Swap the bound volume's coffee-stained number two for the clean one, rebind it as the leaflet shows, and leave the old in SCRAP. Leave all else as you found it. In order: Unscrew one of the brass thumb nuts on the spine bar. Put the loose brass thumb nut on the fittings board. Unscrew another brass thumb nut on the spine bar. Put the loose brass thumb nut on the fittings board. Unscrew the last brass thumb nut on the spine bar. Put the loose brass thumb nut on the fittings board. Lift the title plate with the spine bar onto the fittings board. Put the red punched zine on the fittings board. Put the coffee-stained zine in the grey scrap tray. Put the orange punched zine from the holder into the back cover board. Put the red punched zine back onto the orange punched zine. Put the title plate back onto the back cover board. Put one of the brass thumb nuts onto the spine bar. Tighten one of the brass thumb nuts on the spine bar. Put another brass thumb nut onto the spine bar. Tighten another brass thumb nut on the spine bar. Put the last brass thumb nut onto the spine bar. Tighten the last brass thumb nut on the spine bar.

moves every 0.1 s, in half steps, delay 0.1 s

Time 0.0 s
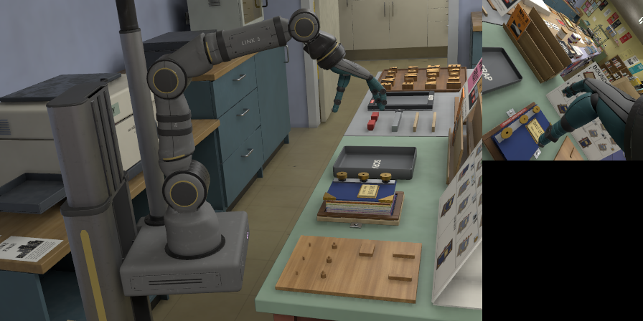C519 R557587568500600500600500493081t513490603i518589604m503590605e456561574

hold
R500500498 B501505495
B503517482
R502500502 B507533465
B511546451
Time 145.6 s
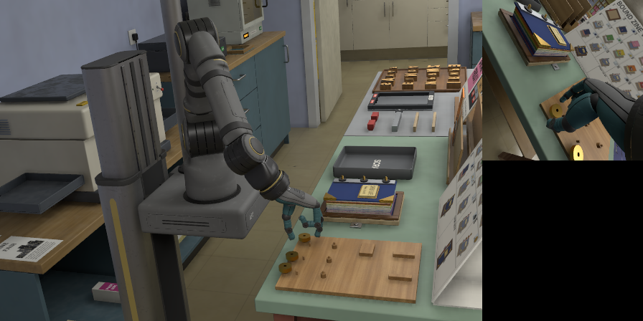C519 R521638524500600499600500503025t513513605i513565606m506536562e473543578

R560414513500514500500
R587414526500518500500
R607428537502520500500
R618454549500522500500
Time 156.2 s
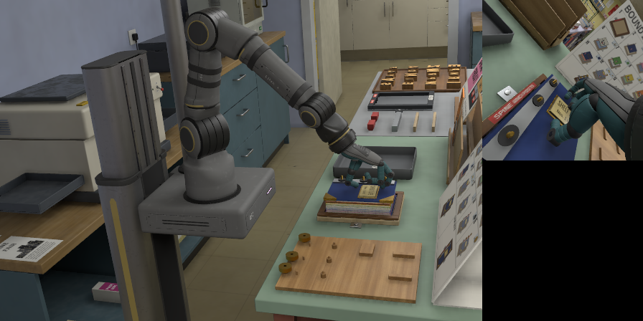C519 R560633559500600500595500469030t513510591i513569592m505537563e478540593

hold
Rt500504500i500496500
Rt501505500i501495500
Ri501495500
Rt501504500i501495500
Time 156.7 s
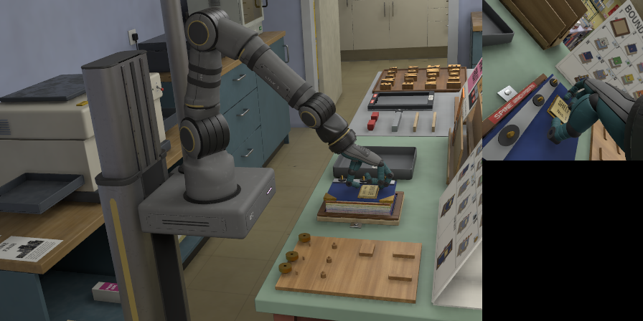C519 R560633559500600500595500469025t513513591i514565592m505537563e479540593

Ri500495500
Rt500502500i500495500
Rt500502500i500495500
Rt500502500i500500499
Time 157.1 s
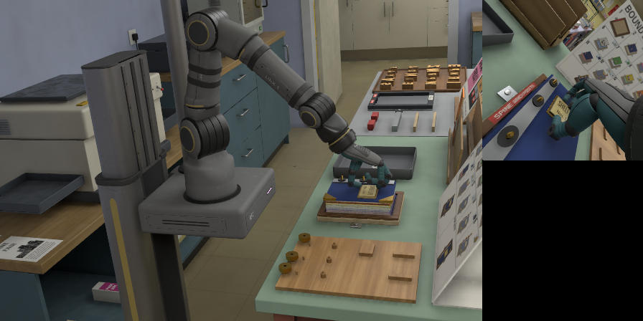C519 R560633559500600500595500469019t514517591i514560592m505537563e478540593

Rt501504500
Rt500501499i500497499m500500499
Rt500503499i501494499m500500497
Ri501493498
R500502498t500506498i501493498m500500497
Rt500507498i501492498m500500497
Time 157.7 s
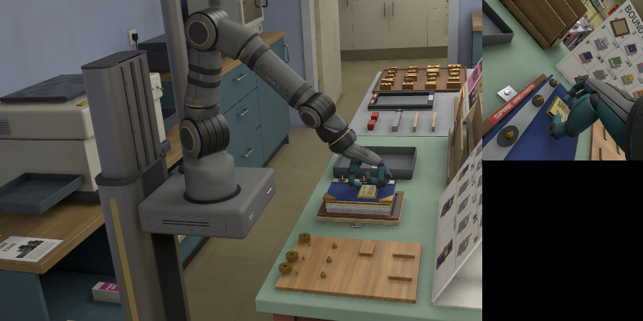C519 R560633559500600500595500469018t514517591i514559592m505537559e478540593

Ri501491497
Rm500500497
hold
hold
Rm500500498
R500500500
hold
Rm500501498
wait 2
R502500498
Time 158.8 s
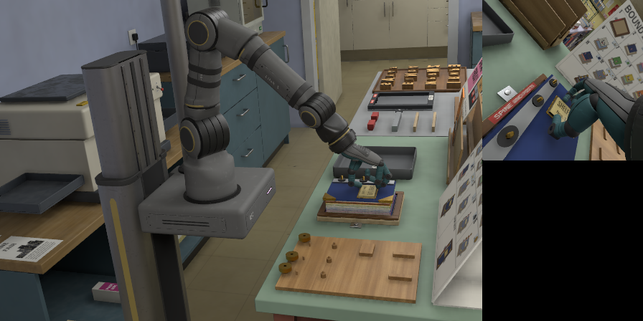C519 R560633559500600500595500469018t514517591i514559592m505538553e478540593

R502498498
R502492498
R502486498
R502480498
R502478498
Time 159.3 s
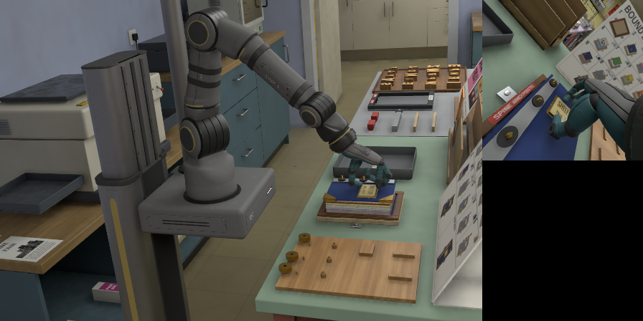C519 R561632559500600500595500469018t514517591i514559592m505538553e478540594

R502476498
R500476498
R500474498
R500474498
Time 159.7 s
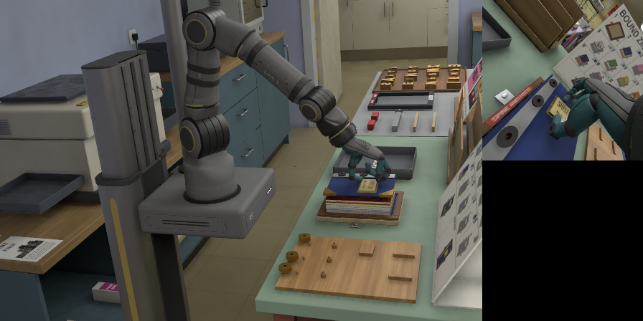C519 R561629559500600500595500469018t514517592i514559592m505538553e477540595

R500478500
hold
R500494500
hold
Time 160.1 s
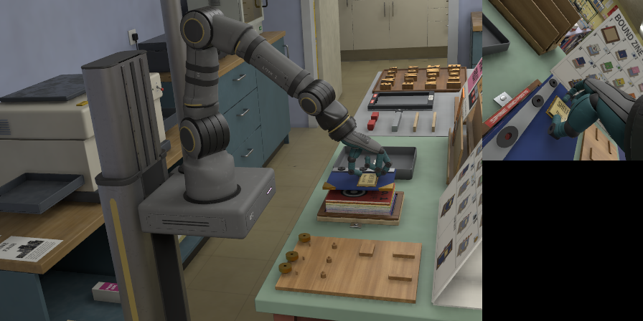C519 R561625559500600500595500469018t514517592i514559592m505538553e476539597

hold
R501494480
R502490460
R499490424
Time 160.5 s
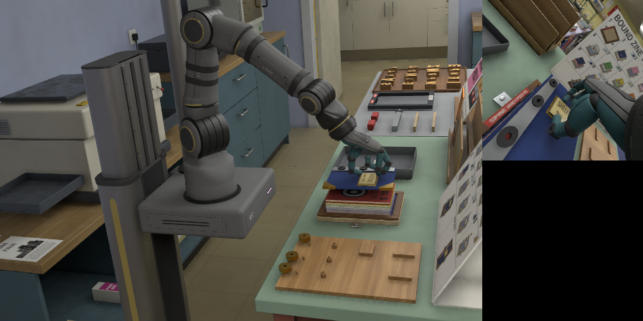C519 R561625558500600500595500469018t514517592i514559592m505538553e476539597

R498494396
R497496374
R496498362
R496500358498500502500
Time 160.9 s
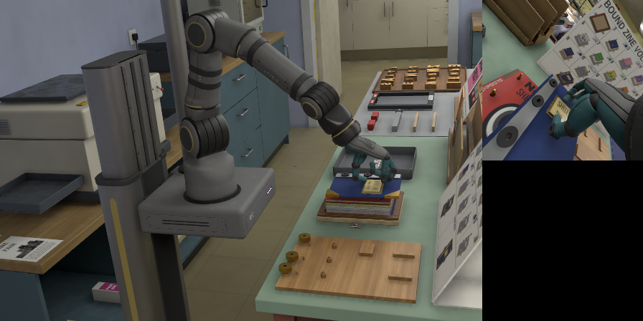C519 R561624542500600500595500469018t514517592i514559592m505538553e479541590

R496500358
R496500360
R496498360
R496500362
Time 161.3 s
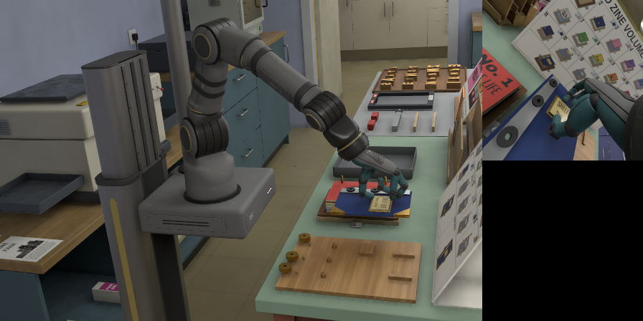C519 R560624520499600500595501469018t514517592i514559592m505538553e484545578

R498504368498502502500
R497520392
R497536420
R498554452
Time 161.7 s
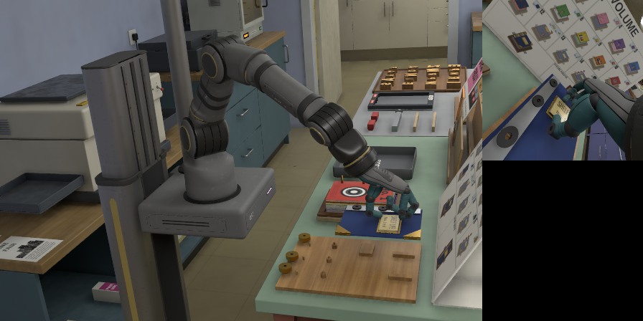C519 R560625501498600499595502469018t514517592i514559592m505538553e488553566

R499564476
R500564492
R500560498
R500546500
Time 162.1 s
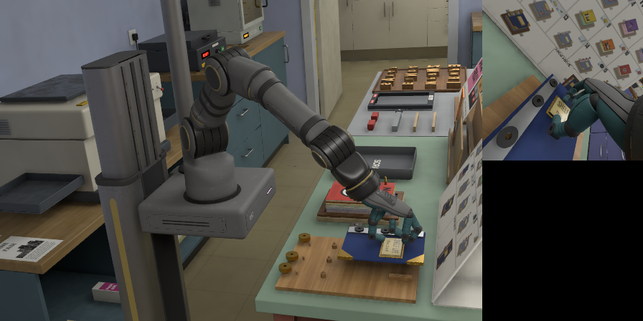C519 R559635496498600499595502468018t514517592i514559592m505538553e490559560

R500532500
hold
hold
hold
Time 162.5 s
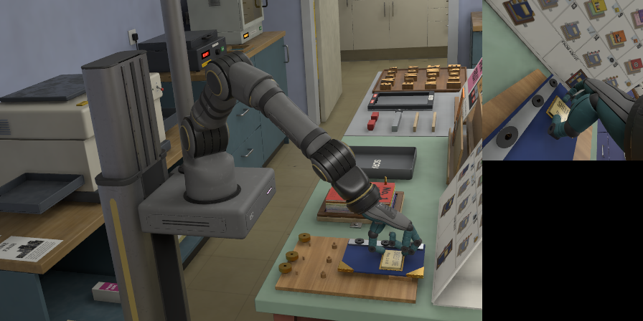C519 R559640496498600499595502468018t514517592i514559592m505538553e490561558

hold
hold
hold
R502498502
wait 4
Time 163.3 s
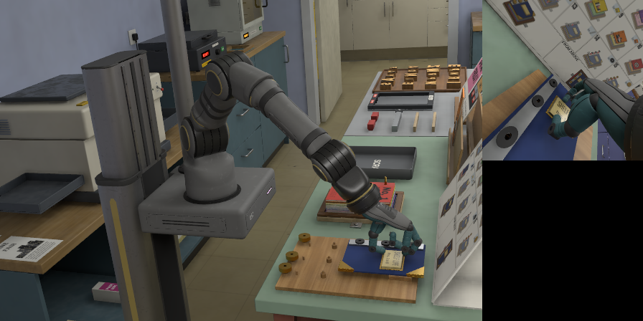C519 R560640496498600499595502468018t514517592i514559592m505538553e490561558

Rt500504499i501496499
Rt500501500i500499500
R500500500t500499500i500501500
Rt500498500i500502500
Rt500497500i500503500
Rt499494499i499508499m500499503
